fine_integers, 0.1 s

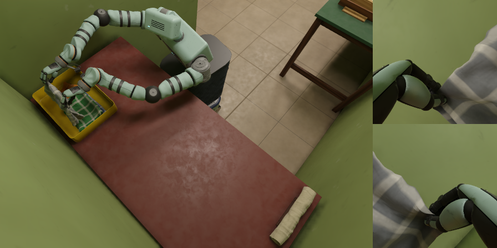R 853 -161 229, 67 9 -74, 73 10 67, 0, tips 14 33 105, 18 45 105, 5 42 106. L 830 15 230, 67 10 -74, -73 -10 -68, 0, tips 13 -29 105, 18 -41 105, 3 -43 105. Base. Camera 685 775 1178, -25 -31 -91, -80 60 1
85277,-16132,22901,16805,19216,7439,0,1355,3281,10463,1829,4526,10498,472,4167,10603,82965,1459,23011,-18895,16431,-6394,21,1290,-2909,10500,1829,-4097,10513,305,-4283,10525,0,0,0

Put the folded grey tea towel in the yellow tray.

87027,-15757,21686,16458,18840,7870,0,1449,4984,9766,1681,3407,10009,415,3406,10189,84789,1729,21688,-18595,16166,-6700,0,1490,-4937,9777,1588,-2726,9894,371,-3635,10201,6,-2,-1
